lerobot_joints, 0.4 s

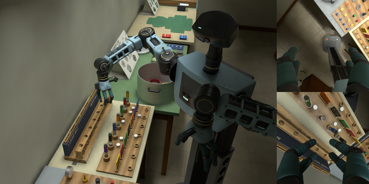R joints 78 113 -97 112 -83 69 87, 287 -498 254, 4 16 -99, 2 99 16, 29, tips 19 -22 131, 19 22 131, -19 22 131, -19 -22 131. L joints 146 59 -114 120 -54 98 -32, 349 215 526, 0 0 -100, 0 -100 0, 112, tips 19 66 131, 19 -66 131, -19 -66 131, -19 66 131. Torso joints 869. Base. Camera 853 563 1189, -49 -64 -59, -81 59 2
{"right_j1.pos": 77.6, "right_j2.pos": 113.0, "right_j3.pos": -96.9, "right_j4.pos": 112.2, "right_j5.pos": -82.7, "right_j6.pos": 69.2, "right_j7.pos": 87.1, "right_grip.pos": 26, "right_thumb_x.pos": 18.6, "right_thumb_y.pos": -22.4, "right_thumb_z.pos": 131.2, "right_index_x.pos": 18.6, "right_index_y.pos": 22.4, "right_index_z.pos": 131.0, "right_middle_x.pos": -18.6, "right_middle_y.pos": 22.4, "right_middle_z.pos": 131.0, "right_ring_x.pos": -18.6, "right_ring_y.pos": -22.4, "right_ring_z.pos": 131.0, "left_j1.pos": 146.2, "left_j2.pos": 59.0, "left_j3.pos": -114.4, "left_j4.pos": 120.5, "left_j5.pos": -53.9, "left_j6.pos": 98.4, "left_j7.pos": -32.0, "left_grip.pos": 100, "left_thumb_x.pos": 18.6, "left_thumb_y.pos": 66.1, "left_thumb_z.pos": 131.0, "left_index_x.pos": 18.6, "left_index_y.pos": -66.1, "left_index_z.pos": 131.0, "left_middle_x.pos": -18.6, "left_middle_y.pos": -66.1, "left_middle_z.pos": 131.0, "left_ring_x.pos": -18.6, "left_ring_y.pos": 66.1, "left_ring_z.pos": 131.0, "t1.pos": 868.8, "forward.pos": 0.0, "left.pos": 0.0, "turn_left.pos": 0.0}

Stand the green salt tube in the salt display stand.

{"right_j1.pos": 70.0, "right_j2.pos": 128.8, "right_j3.pos": -95.9, "right_j4.pos": 119.3, "right_j5.pos": -88.5, "right_j6.pos": 64.9, "right_j7.pos": 76.9, "right_grip.pos": 26, "right_thumb_x.pos": 18.6, "right_thumb_y.pos": -22.8, "right_thumb_z.pos": 130.3, "right_index_x.pos": 18.6, "right_index_y.pos": 22.5, "right_index_z.pos": 131.4, "right_middle_x.pos": -18.6, "right_middle_y.pos": 22.5, "right_middle_z.pos": 131.4, "right_ring_x.pos": -18.6, "right_ring_y.pos": -22.5, "right_ring_z.pos": 131.4, "left_j1.pos": 146.2, "left_j2.pos": 58.9, "left_j3.pos": -114.4, "left_j4.pos": 120.3, "left_j5.pos": -54.0, "left_j6.pos": 98.3, "left_j7.pos": -32.0, "left_grip.pos": 100, "left_thumb_x.pos": 18.6, "left_thumb_y.pos": 66.1, "left_thumb_z.pos": 131.0, "left_index_x.pos": 18.6, "left_index_y.pos": -66.1, "left_index_z.pos": 131.0, "left_middle_x.pos": -18.6, "left_middle_y.pos": -66.1, "left_middle_z.pos": 131.0, "left_ring_x.pos": -18.6, "left_ring_y.pos": 66.1, "left_ring_z.pos": 131.0, "t1.pos": 868.6, "forward.pos": -0.1, "left.pos": -0.1, "turn_left.pos": 0.0}
